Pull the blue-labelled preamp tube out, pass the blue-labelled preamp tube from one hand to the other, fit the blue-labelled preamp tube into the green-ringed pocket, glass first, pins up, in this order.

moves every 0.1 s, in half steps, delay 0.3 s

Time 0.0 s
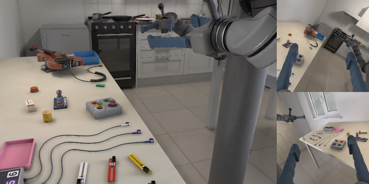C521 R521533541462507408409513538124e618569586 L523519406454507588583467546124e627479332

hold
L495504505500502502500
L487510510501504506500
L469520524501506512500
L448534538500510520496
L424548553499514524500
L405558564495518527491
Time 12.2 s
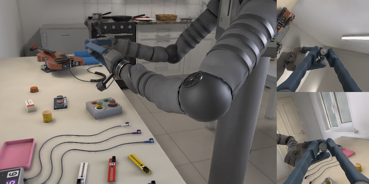C521 R457540478488484402401514509020e546565551 L456544475429477567479417448020e534544356

hold
L500500500500500500534
hold
hold
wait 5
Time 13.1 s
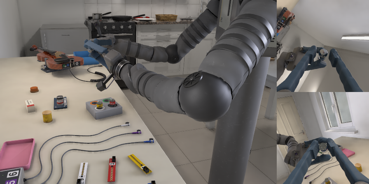C521 R457540478488484402401514509020e546565551 L456544475429477567478417448046e534544356

L504502498
L509504491
L524508479
L538512463
R502504498502498500500 L552510443
R506510497508496501500 L557504421
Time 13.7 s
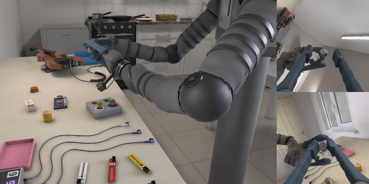C521 R457540478488484402401514509020e546565551 L456545475429477567479417448054e534544356

R511520493519490506500 L552492411
R517534488531482510500e471468524 L540480411
R522548483542476513500 L525474424
R528558481550470516500 L515476442
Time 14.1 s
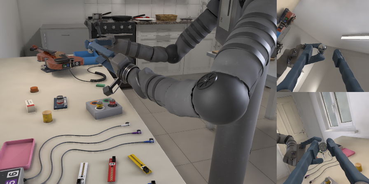C521 R457541478489485402401514509020e546565551 L463546467429477567478417448054e541541349

R532564482556468517500 L508484463
R534566482558468517500
R534568484560468517500
R534570484560468517500
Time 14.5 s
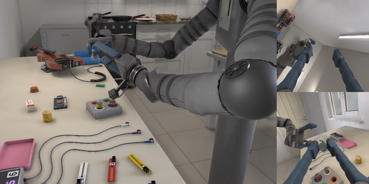C521 R460547475500503400400507500020e541559555 L468543454429477567478417448054e548533339

R532572484561466519500
R530576484561466519500
R529578487556468517500
R525578491552472516500
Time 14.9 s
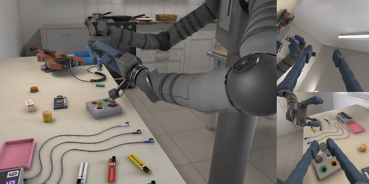C521 R465558472515535407401500484020e533549559 L468542452429477567478417448054e550531337

R518570496544476515500e473466473
R512554499533482510500
R506536499521488508500
R502518500
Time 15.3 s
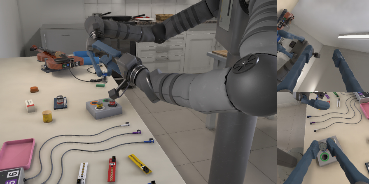C521 R470570470525562426406498466020e526540557 L468542452429477567478417448054e549531337

hold
hold
hold
R502512498
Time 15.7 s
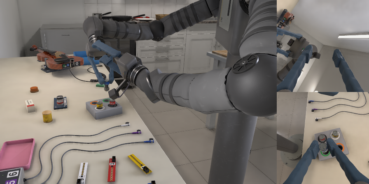C521 R472577469527574438409499459020e524537554 L468542452429477567478417448054e549531337

R502522498
R502536498500500498500
R500542498
R500540500
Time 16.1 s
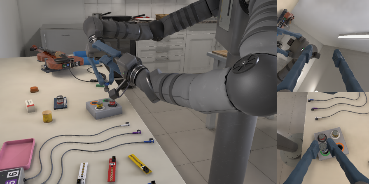C521 R472578469527574439409499458020e524537554 L468542452429477567478417448054e549531337

R500536500
R500530500
R500528500
R500528500
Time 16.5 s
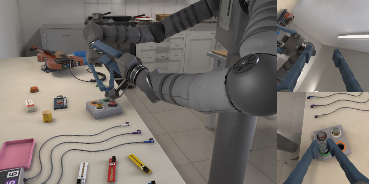C521 R472584469528574439409500458020e524539553 L468542452429477567478417448054e549531337

R500528502
R500526502
R500522500
R500518500
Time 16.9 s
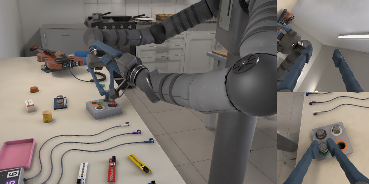C521 R472588469528574439409500458020e525540552 L468542452429477567478417448054e549531337

R500514500
R500510500
hold
hold
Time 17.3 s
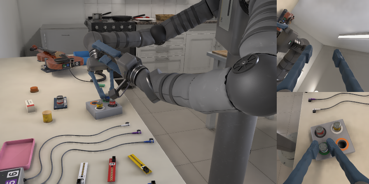C521 R472592469528574439409500458020e526542551 L468542452429477567478417448054e549531337

R500502500500500500512
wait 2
R500502500
R500498500
R498490502
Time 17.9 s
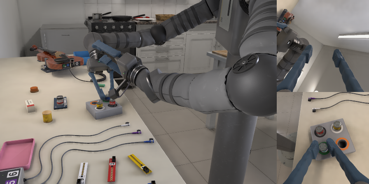C521 R472592469528574439409500458024e526542551 L468542452429477567478417448054e549531337

R497478506
R492458515
R489440525500500500512
R482420538e487464528
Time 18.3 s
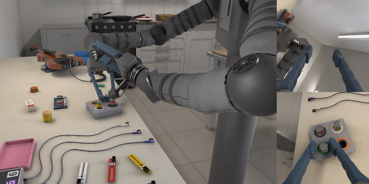C521 R472592469528574439409500458032e526542551 L468542452429477567478417448054e549531337

R479408547500500500527e485456530
R476404551
R478410549500500498540
R483428540
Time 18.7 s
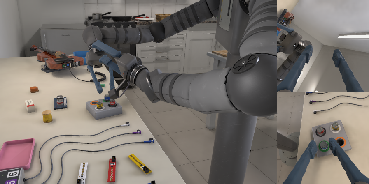C521 R470585473528574439409500459032e524538554 L468542452429477567478417448054e549531337

R487448530
R492470517
hold
hold
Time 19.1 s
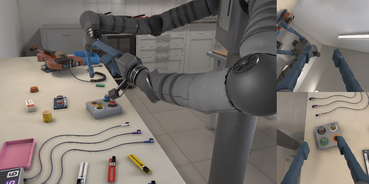C521 R467570480528574439409500459074e522531559 L468542452429477567478417448054e549531337

hold
R500500500
hold
hold
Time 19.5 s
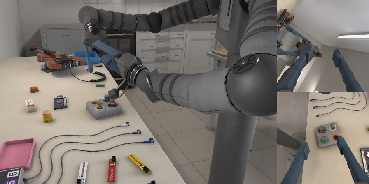C521 R466567482528574439409501459074e521528560 L468542452429477567478417448054e549531337

hold
hold
hold
hold
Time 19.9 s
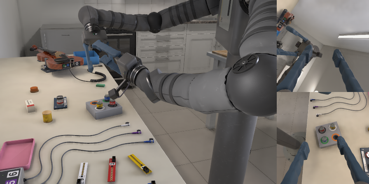C521 R466567482528574439409501459074e521528560 L468542452429477567478417448054e549531337

hold
hold
hold
hold
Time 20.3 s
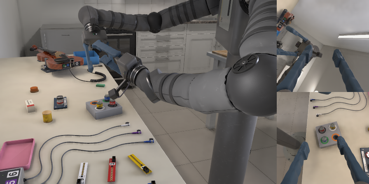C521 R466567482528574439409501459074e521528560 L468542452429477567478417448054e549531337

done
